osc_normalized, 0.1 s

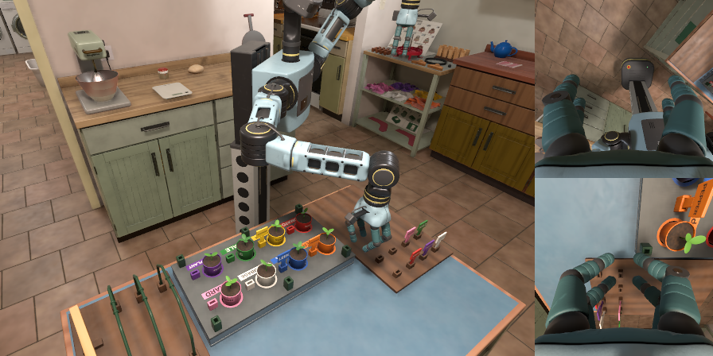R 439 -510 134, -1 0 -100, -83 56 1, 24, tips 19 -20 131, 19 20 131, -19 20 131, -19 -20 130. L 415 185 464, 0 0 -100, 0 -100 0, 112, tips 19 66 131, 19 -66 131, -19 -66 131, -19 66 131. Base. Camera 422 -1180 753, -30 77 -57, 93 37 1

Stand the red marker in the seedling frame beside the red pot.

[0.120, 0.066, -0.019, 0.000, 0.000, 0.000, 0.56, 0.000, 0.000, 0.000, 0.000, 0.000, 0.000, 0.000, 0.000, 0.000, 0.000, 0.000, 0.000, 0.000, 0.000, 0.000, 0.000, 0.000, 0.000, -1.00, 0.000, 0.000, 0.000, 0.000, 0.000, 0.000, 0.000, 0.000, 0.000, 0.000, 0.000, 0.000, 0.000, 0.000, 0.000]
